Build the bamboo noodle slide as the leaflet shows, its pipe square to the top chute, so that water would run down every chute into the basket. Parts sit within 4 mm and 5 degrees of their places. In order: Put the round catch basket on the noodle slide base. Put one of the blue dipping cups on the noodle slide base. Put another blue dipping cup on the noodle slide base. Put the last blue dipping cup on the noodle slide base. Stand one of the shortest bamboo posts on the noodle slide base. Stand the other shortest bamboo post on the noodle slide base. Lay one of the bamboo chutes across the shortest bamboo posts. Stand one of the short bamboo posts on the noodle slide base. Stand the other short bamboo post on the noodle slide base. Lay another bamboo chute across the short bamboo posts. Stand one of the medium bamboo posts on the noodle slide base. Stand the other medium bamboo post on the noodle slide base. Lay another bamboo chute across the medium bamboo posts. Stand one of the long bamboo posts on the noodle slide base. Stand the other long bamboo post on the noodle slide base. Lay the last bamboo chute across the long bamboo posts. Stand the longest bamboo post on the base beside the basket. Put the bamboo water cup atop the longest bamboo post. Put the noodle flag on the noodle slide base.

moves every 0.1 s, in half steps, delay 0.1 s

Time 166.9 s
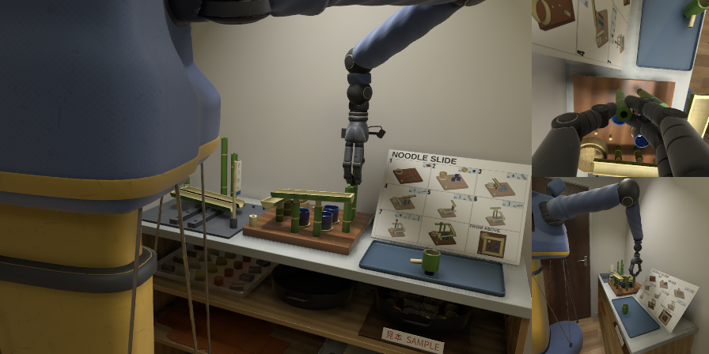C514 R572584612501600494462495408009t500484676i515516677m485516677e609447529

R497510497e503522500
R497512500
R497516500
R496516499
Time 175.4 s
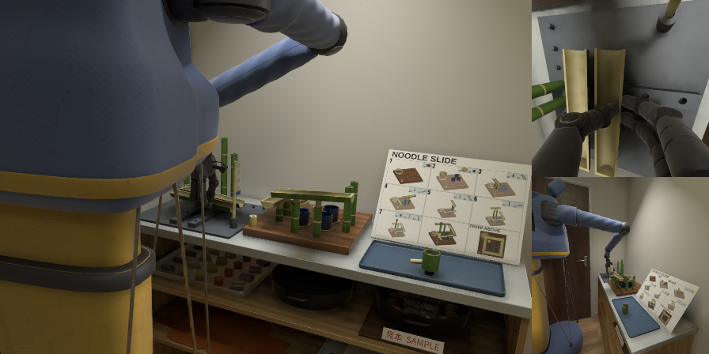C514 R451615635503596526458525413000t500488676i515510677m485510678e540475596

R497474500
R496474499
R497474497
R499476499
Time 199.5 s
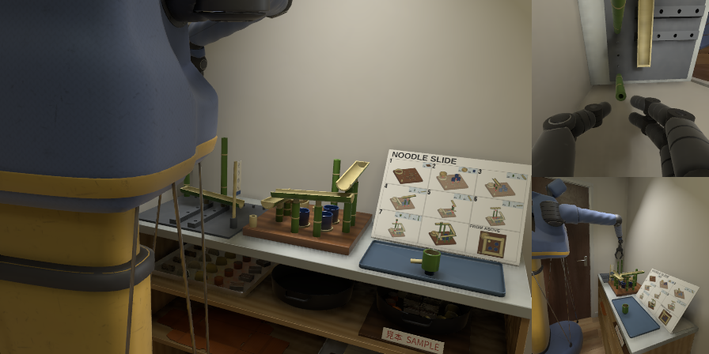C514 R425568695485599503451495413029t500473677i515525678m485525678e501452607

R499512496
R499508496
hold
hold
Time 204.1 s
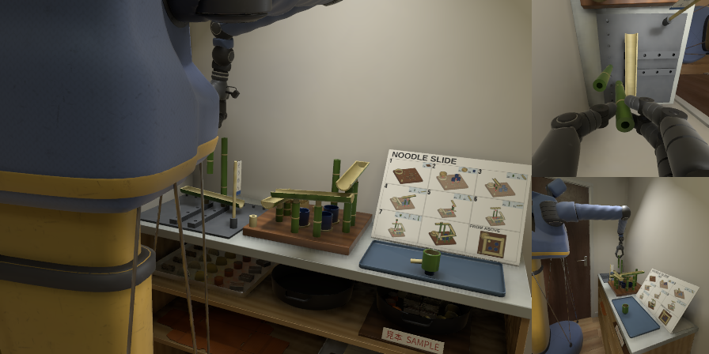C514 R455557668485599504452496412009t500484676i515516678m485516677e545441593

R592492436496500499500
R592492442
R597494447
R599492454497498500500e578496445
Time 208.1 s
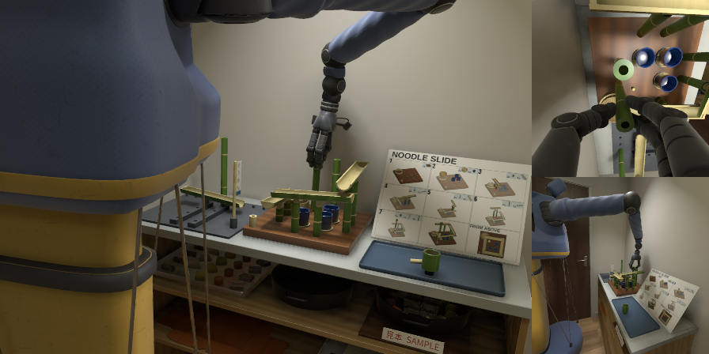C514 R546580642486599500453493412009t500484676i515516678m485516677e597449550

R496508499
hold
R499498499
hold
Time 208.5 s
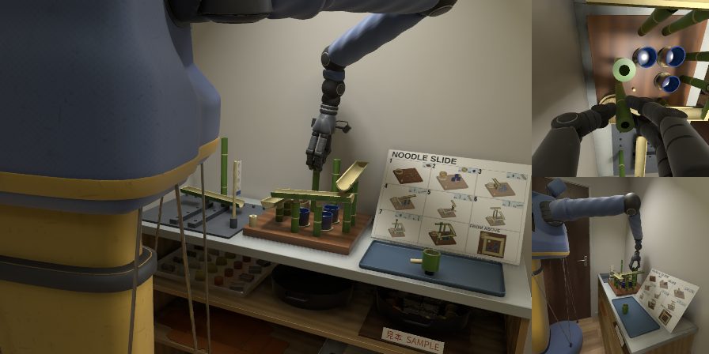C514 R545581642487599500453494412009t500484676i515516678m485516677e597450550

hold
R497496497
Rt500509496i500492497m500492497
Rt500499500i500499500m500499500
Rt500499500i500501500m500501500
Rt500498500i500503500m500503500
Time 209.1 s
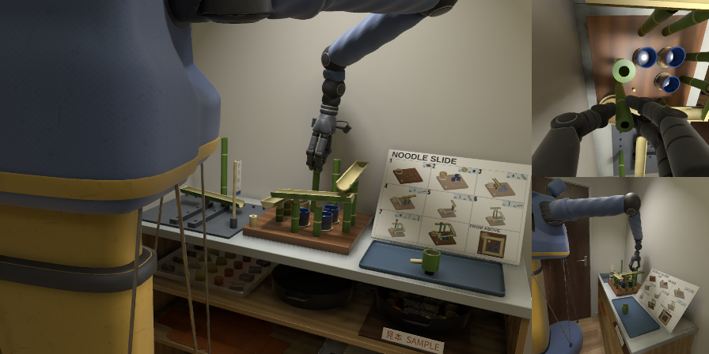C514 R546581642487599500453494412012t500482676i515516678m485517677e597450550

Rt500497500i500504500m500504500
Rt500494500i500507500m500507500
Rt500494500m500507500
Rm500503500
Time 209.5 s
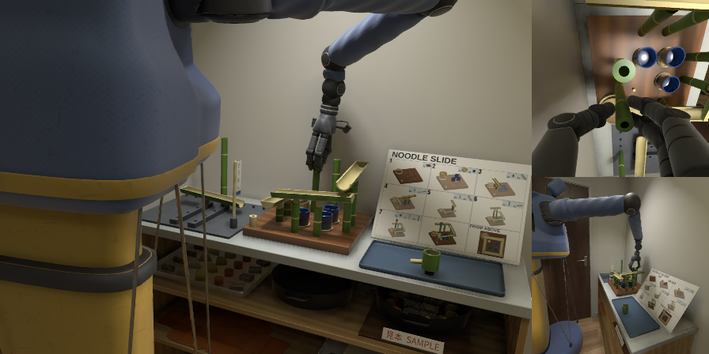C514 R546581642487599500453494412022t500478676i515522678m485522678e597450550

hold
Rt500499501
R496488499m500500501
R496470499e500484497
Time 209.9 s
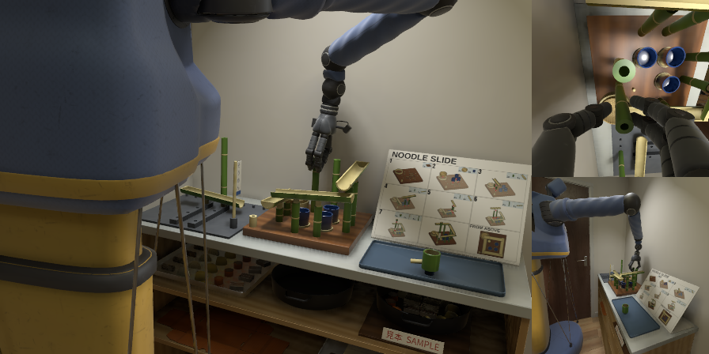C514 R546581642487599500453494412027t500474677i515524678m485524678e597450550

R496444499e501470493
R493418499e503460489
R466422500501500499500t500505500i500495500m500494500
R426460503504500496500
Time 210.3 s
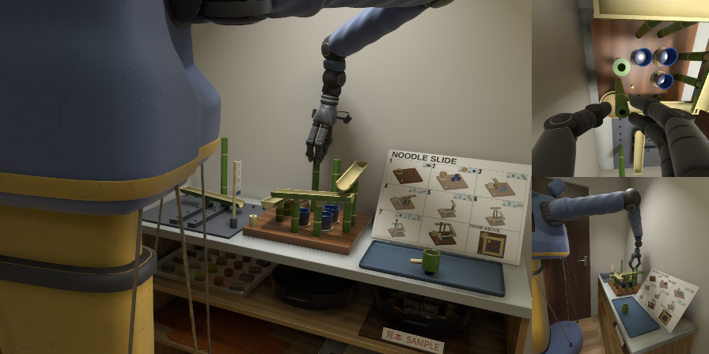C514 R545568642487599501453494412027t500474677i515524678m485524678e597442548

R400498507508498494500t500502500i500499500m500499500
R393526509508498494500t500506498i500496499m500496499
R394540508508498494500t500501500i500498500m500499500e461522554
R397546505508500494500e455522557
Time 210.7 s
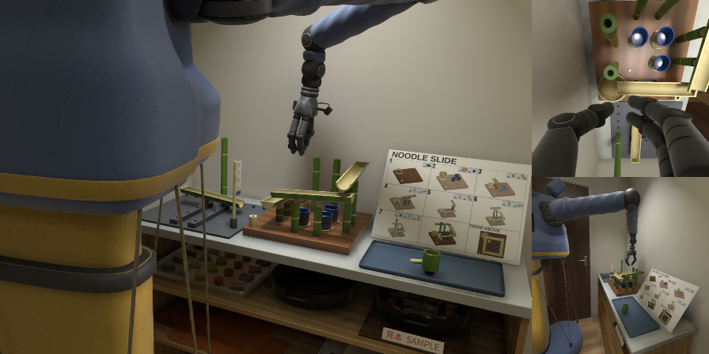C514 R524570644491599506454501411016t500480676i515520678m485519678e590444558

R397544505511500494500
R397546502510498493500
R395544503508498494500
R394544505510498496500e437532561
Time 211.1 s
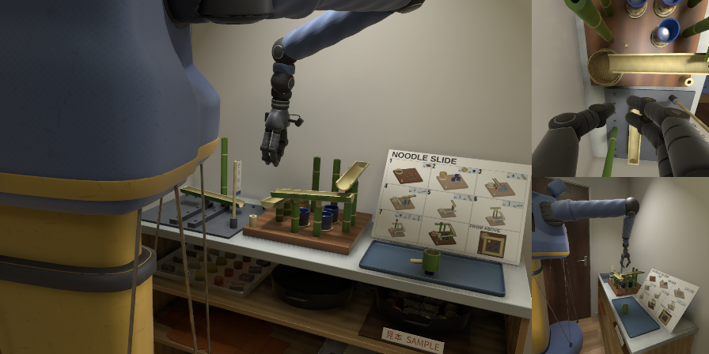C514 R503580646496599512455509411017t500480677i515519678m485519678e578450571

R398542506510498496500
R400544505510498496500
R397546505511500494500
R398544506510500493500e415540560
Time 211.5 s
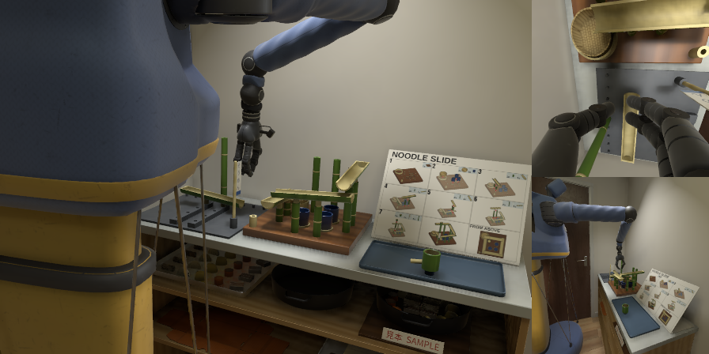C514 R481590647499598519456517412017t500480677i515519678m485519678e563457584

R401542506508498494500e415534554
R404542503510498496500e420536547
R422542502508500497500
R455538500506500497500
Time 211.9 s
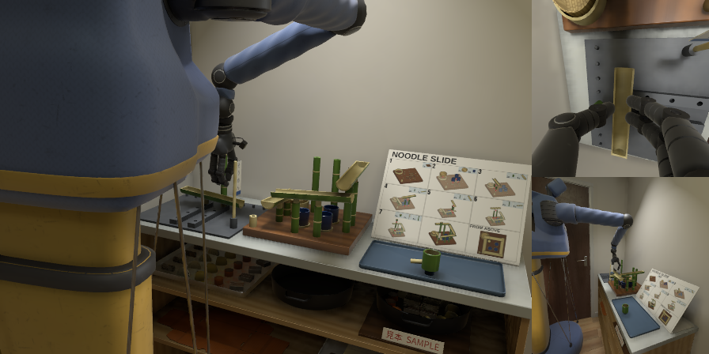C514 R461600649503597525458524412017t500480677i515519678m485519678e545465594

R483524500
R494518497
R499510499
R499506499
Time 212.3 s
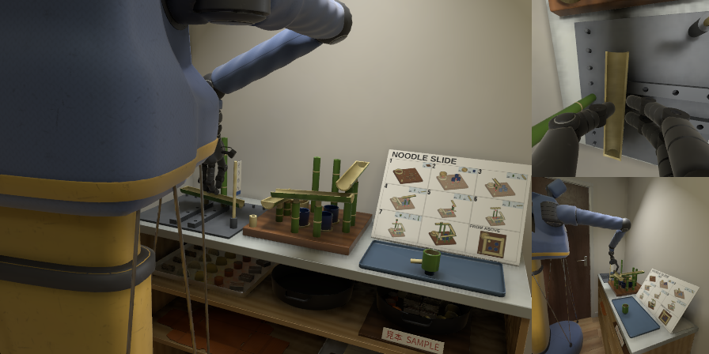C514 R457606649504596527458526413017t500480677i515519678m485519678e543468596

R499504499
hold
hold
hold
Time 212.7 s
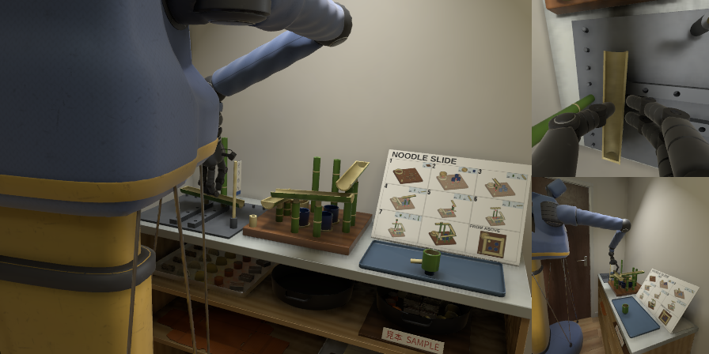C514 R457607649504596527458526413017t500480677i515519678m485519678e543469596

R499506499
R499518499
R499528499
R499530499
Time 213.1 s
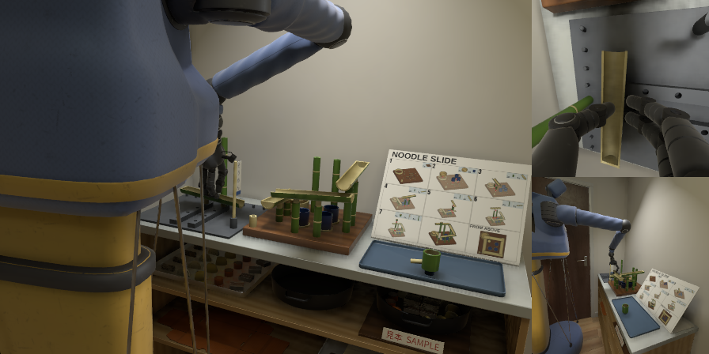C514 R457611649504596527458526413017t500480677i515519678m485519678e542471596

R499526499
R499516499
R497506497
R497500497
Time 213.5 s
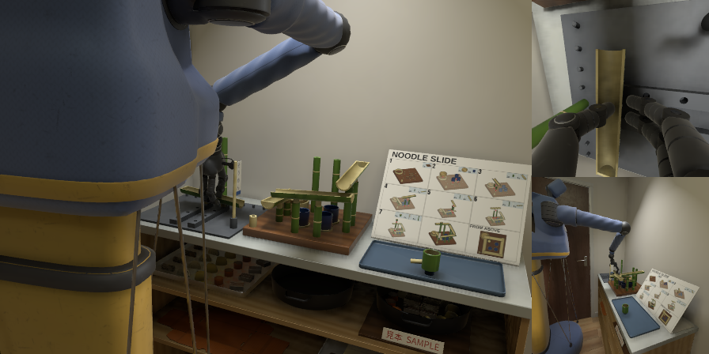C514 R457615649504596527458526413017t500480677i515519678m485519678e542475595

hold
Rt500505500i500496500m500495500
Rt500506500i500495500m500494500
Rt500506500i500495500m500494500
Rt500506500i500495500m500494500
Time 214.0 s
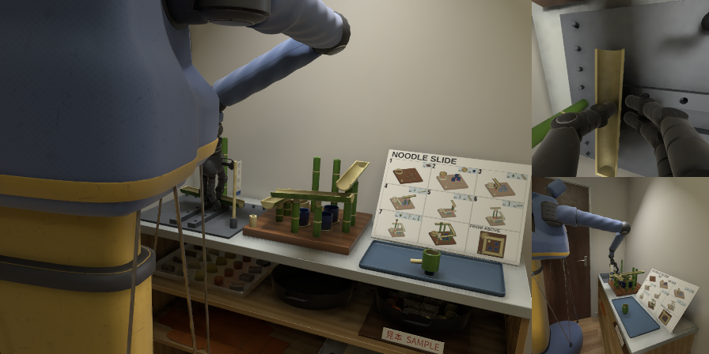C514 R457615649503596527458526413008t500484677i515515678m485515679e542475595

Rt500506500i500495500m500494500
Rt500506500i500495500m500494500
Rt500502499i500499500m500497499
Rt500507496i500495497m500494496
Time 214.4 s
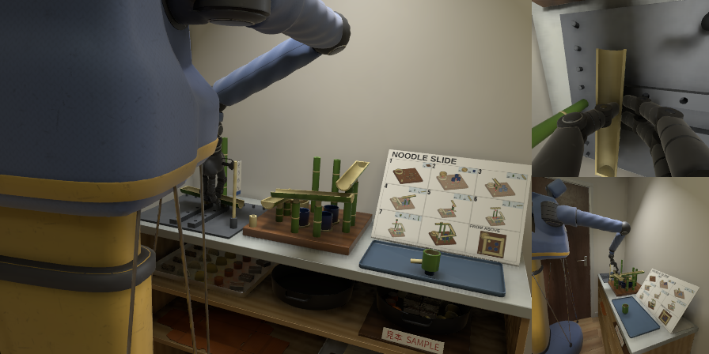C514 R457615649503596527458526413001t500488678i515512679m485511680e542475595

Rt500512494i500491496m500490495
Rt500516492i500489495m500488494
R497496497
R497488497m500488495
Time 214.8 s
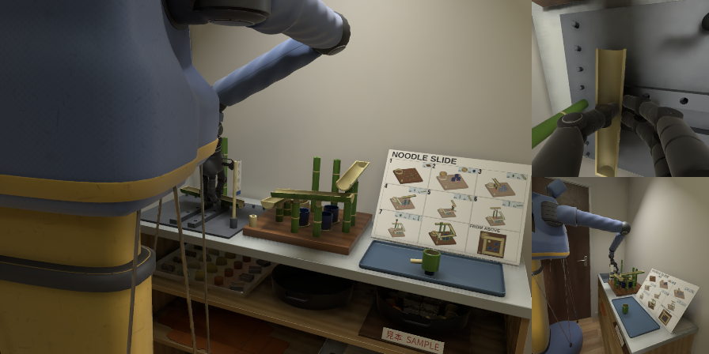C514 R457615649503596527458526413000t500489676i515511678m485511678e542475595

R497480497
R499474499
R497472500
R497474500
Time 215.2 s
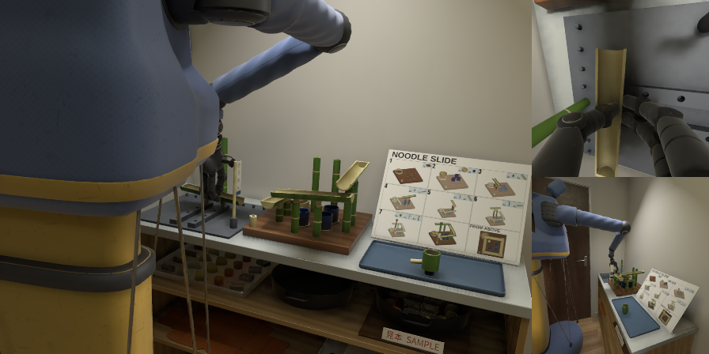C514 R457611649504596527458526413000t500489676i515511678m485511678e543472595

R497478497e503486500
R497486497e503492500
Re500500500
hold
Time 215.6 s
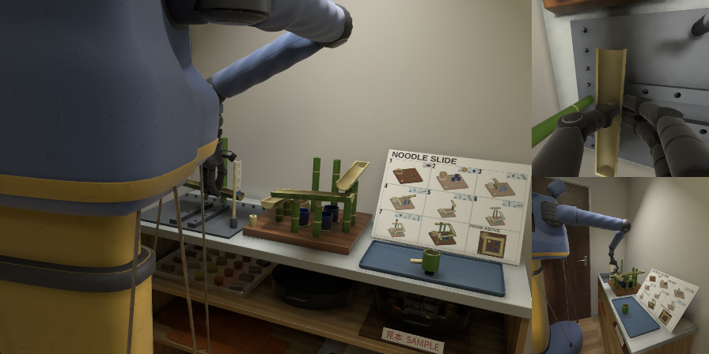C514 R457608649503596527458526413000t500489676i515511678m485511678e543470595

hold
R499480499
R499460499
R497432500
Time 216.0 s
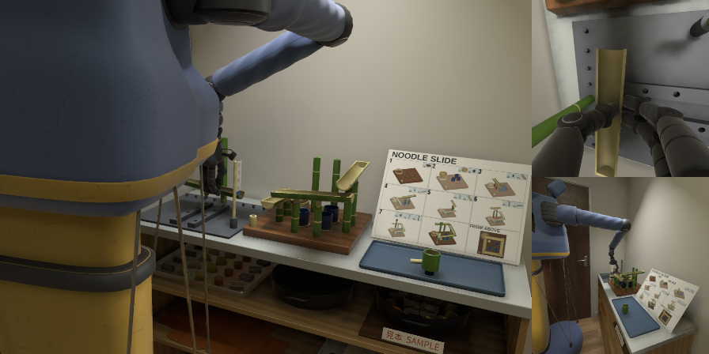C514 R457604649504596527458526413000t500489676i515511678m485511678e544467595

R497412497e510442496
R503398497e514430491
R510394499e524432484
R531402494e539440474
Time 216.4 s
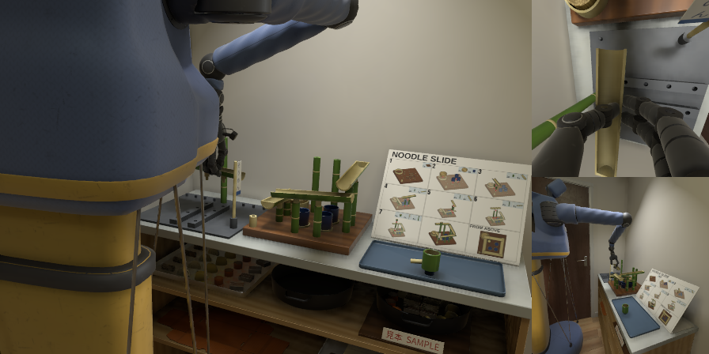C514 R459584649503596527458526413000t500489676i515511678m485511678e547453593

R554412491e556444463
R575434487499498501500e575456450
R590454485
R599468483
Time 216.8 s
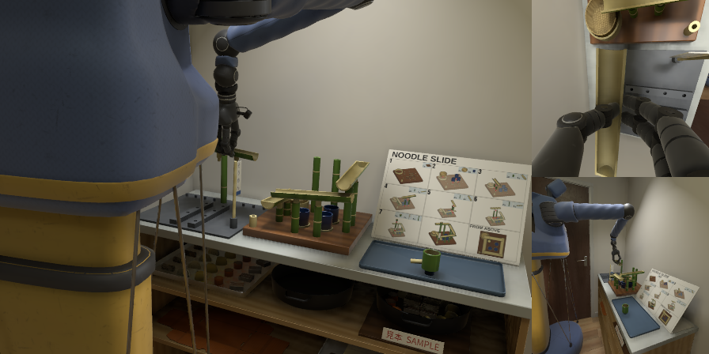C514 R474570647502596527459525412000t500489676i515511678m485511678e562443583

R602472483499500499500
R602476483e576486435
R600476484
R600474484
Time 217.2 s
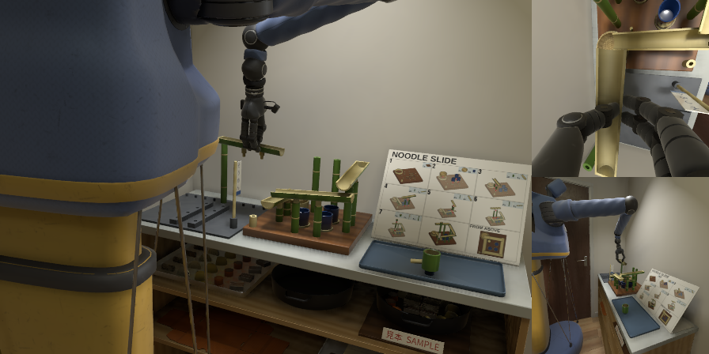C514 R497565643503596526459525412000t500489676i515511678m485511678e579440568

R603476481499498499500
R602476483e566496425
R602476483e562494423
R602474483e559496421
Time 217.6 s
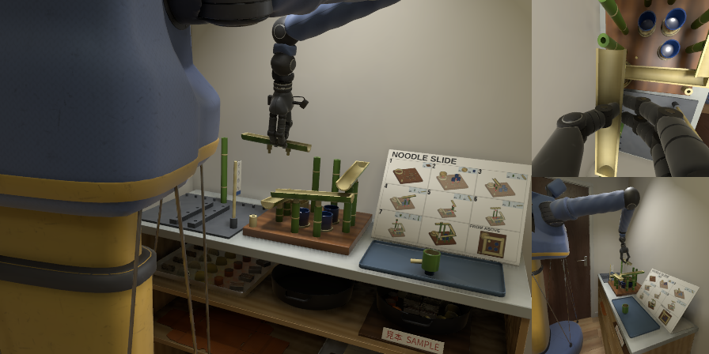C514 R519560640503597526460525412000t500489676i515511678m485511678e594438552

R602474483e555496419
R600474484e551498421
R600476484e548506423
R596476485499498499500e541506431
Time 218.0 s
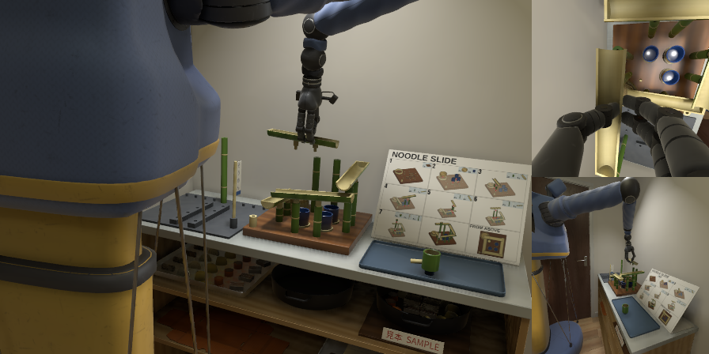C514 R542555636502597526460525412000t500489676i515511678m485511678e604438535

R588482485e534506438
R555500490e521512462
R523514494501500499500e510514484
R504516499e504510496
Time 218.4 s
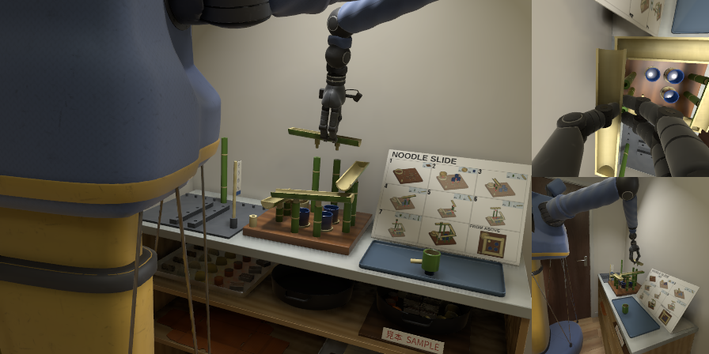C514 R555555634502597526461524411000t500489676i515511678m485511678e609439526

R499512499
R497506497
R497502497
R497500497
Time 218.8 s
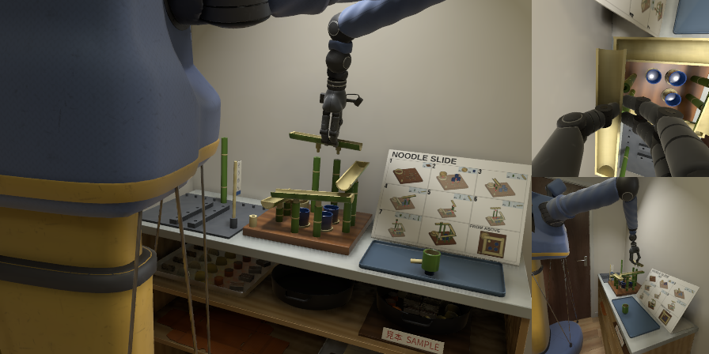C514 R555558634503597526461525411000t500489676i515511678m485511678e609440526

hold
hold
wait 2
R494500492
R494504486501500501500
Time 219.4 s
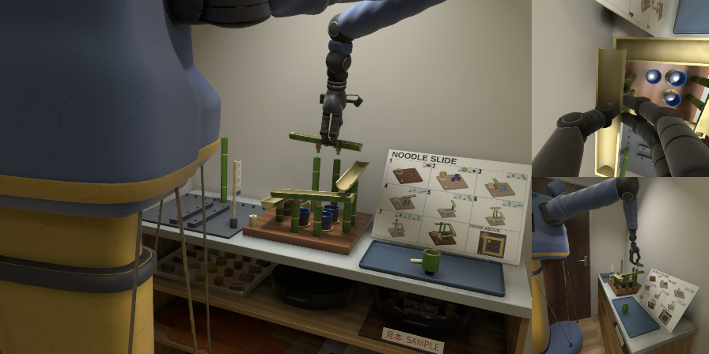C514 R555558634503597526461525411000t500489676i515511678m485511678e609440526

R494504486503500500500
R496502487503500500500
R496502490
R496502493
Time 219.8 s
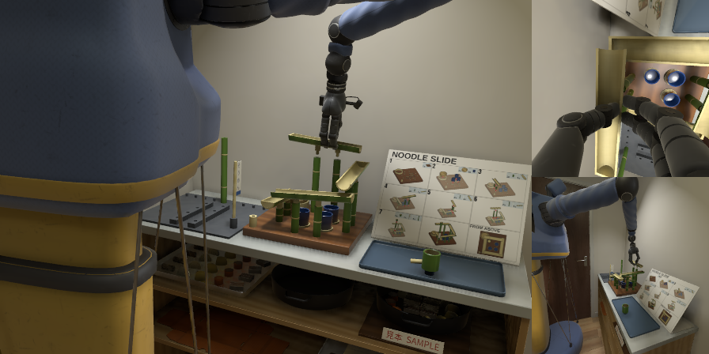C514 R555560632502596527461526412000t500489676i515511678m485511678e611441524

R494502497
R496504499
R496504499
R497506497
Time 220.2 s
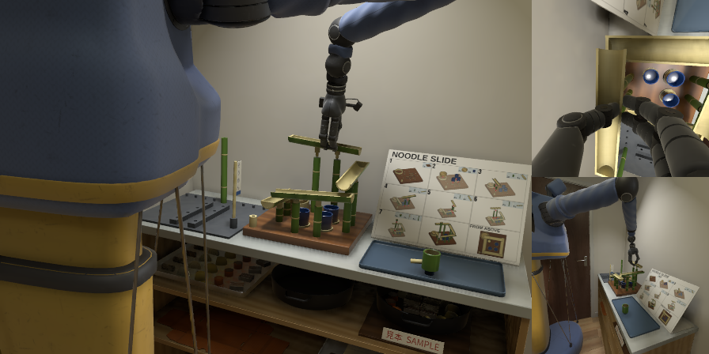C514 R554561631502596527461526412000t500489676i515511678m485511678e611442524

R497508497
R499510499
R497510500
R496510499
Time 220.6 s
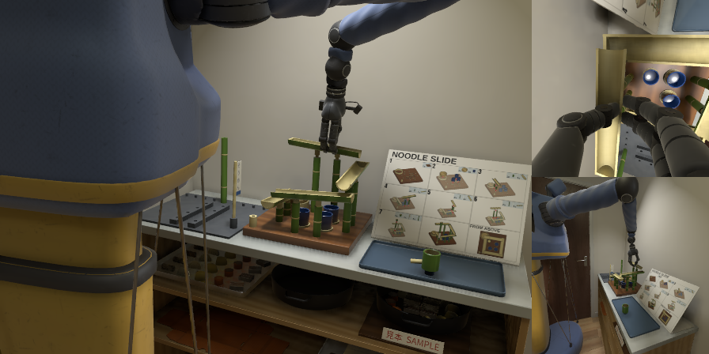C514 R554564631502596527461526412000t500489676i515511678m485511678e611444525

R497506497
hold
hold
hold
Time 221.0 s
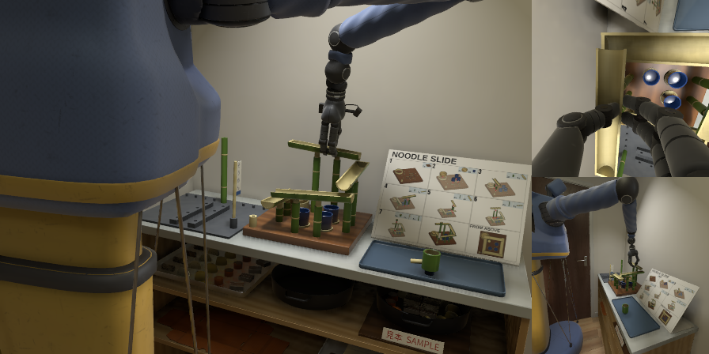C514 R554565631502596527461526412000t500489676i515511678m485511678e611444525

R497498500t500510495i500491496m500491496
Rt500504499i500497499m500497499
Rt500499500i500501500m500501500
Rt500498500i500502500m500502500
Rt500497500i500503500m500503500
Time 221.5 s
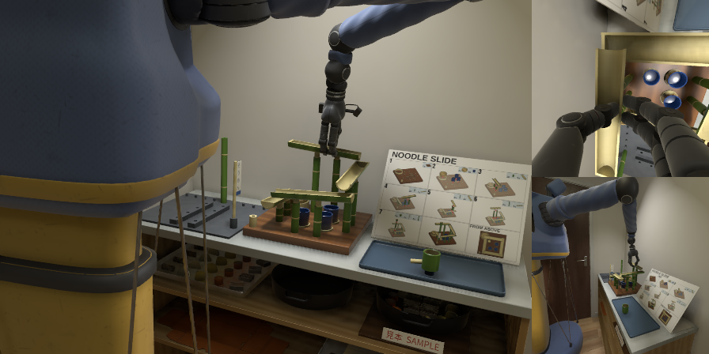C514 R554565631502596527461526412003t500487677i515512678m485512678e611444525

Rt500496500i500504500m500504500
Rt500494500i500506500m500505500
Ri500504500
hold
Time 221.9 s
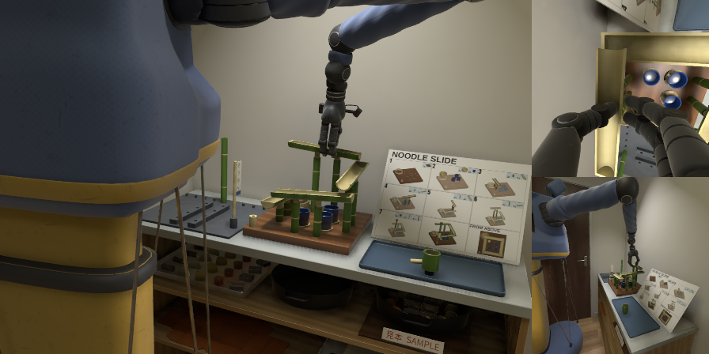C514 R554565632502596527461526412013t500481677i515518678m485517678e611444525

hold
R497494497
R497480497
R493462501e500482494
R473448510499500501500
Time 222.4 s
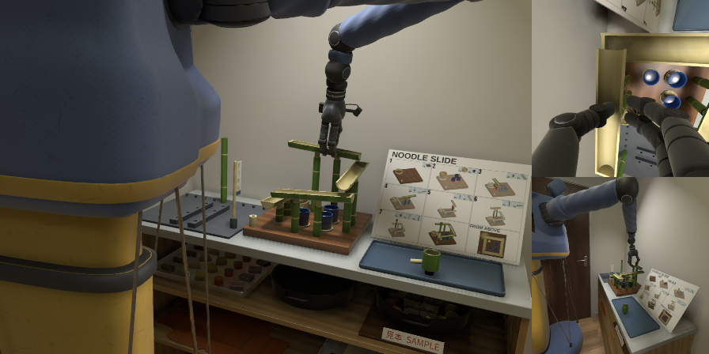C514 R554563631502596527461526412015t500480677i515518678m485518678e611442524

R448444524496502501500t500496500i500504500m500504500
R421458537493502501500t500493500i500507500m500508500
R407480546490504501500t500493500i500507500e447476591
R401490548490504501500
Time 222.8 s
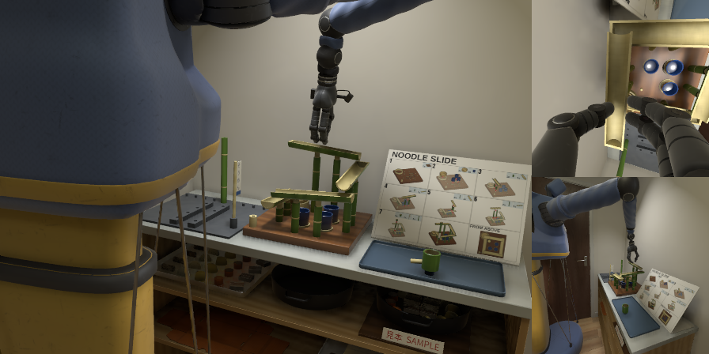C514 R542554637501597524460523411024t500476677i515523678m485523678e602436538

R398492549492502503500
R401494546492502503500
R401492546492504503500e431498587
R400494547492504503500e424496585
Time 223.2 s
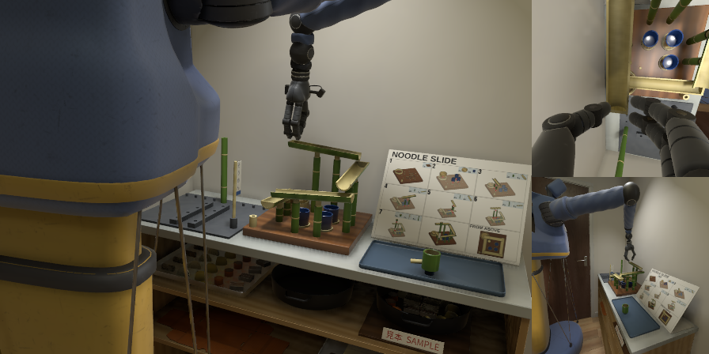C514 R521553648500599517457515411030t500473677i515526678m485526678e587434558

R398494549492502503500e424502580
R397494550492502503500e420508578
R398494549493502504500e415504574
R400494547493504504500
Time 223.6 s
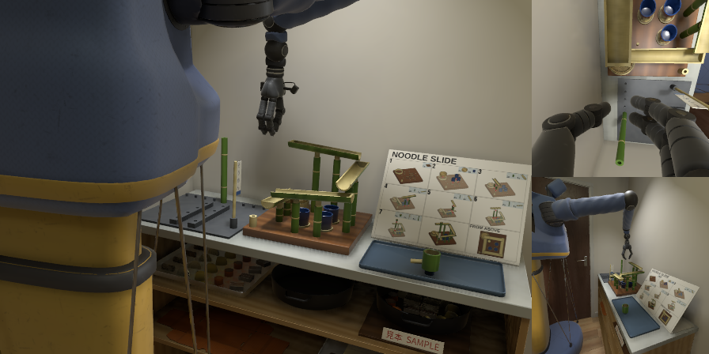C514 R500553659498599510455508411030t500473677i515526678m485526678e569434575

R400494547493504504500
R400494547493502504500
R400496547492502503500
R403494547492504503500e403512556
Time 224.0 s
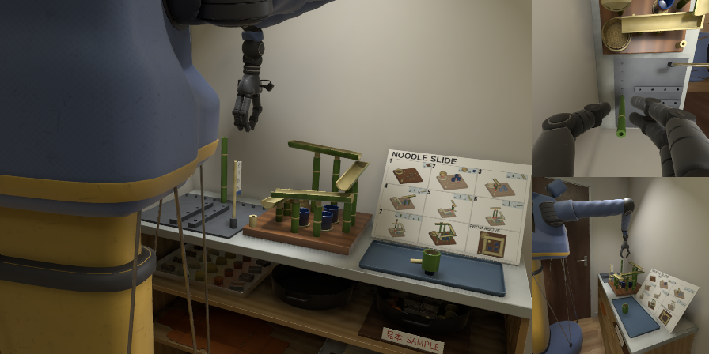C514 R479552669495600504453501412030t500473677i515526678m485526678e550436589

R411498541494502503500e407512548
R444510526497502503500
R473520510
R493518501
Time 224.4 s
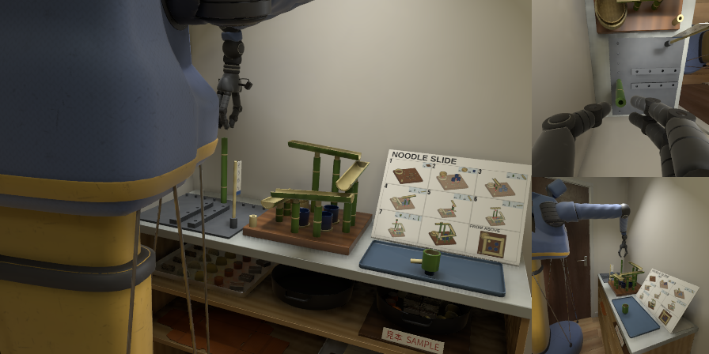C514 R463554677493600499451496413030t500473677i515526678m485526678e537439596

R499512499
R499508499500500500500
R496504499
hold
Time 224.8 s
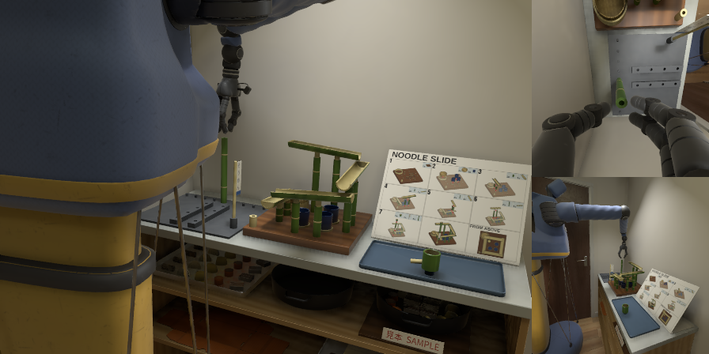C514 R463557677493600499451496413030t500473677i515526678m485526678e536440596

hold
R497498497
hold
hold
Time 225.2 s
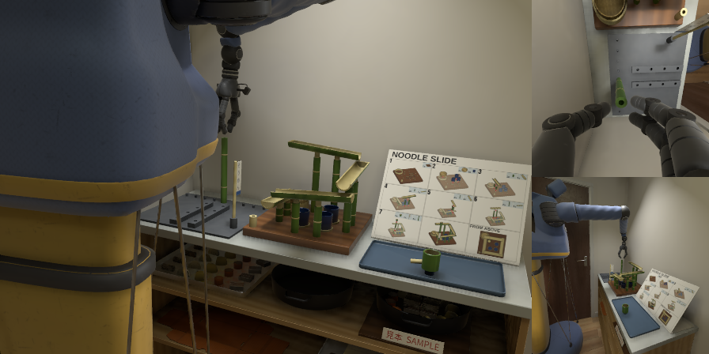C514 R463557677493600499451496413030t500473677i515526678m485526678e537441596

hold
R496510499
R494522500
R496536499
